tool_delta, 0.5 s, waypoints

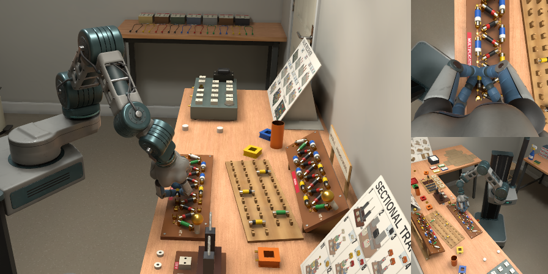R -72 743 1192, 16 86 49, 72 24 -65, 8, tips 0 -10 152, 8 0 151, 0 17 156, -18 0 156. Base. Camera 794, 1 44 90, 100 -1 0

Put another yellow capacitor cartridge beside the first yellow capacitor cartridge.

R498501505500499500492t500513492i478500484m500469479r532500478 B500500500
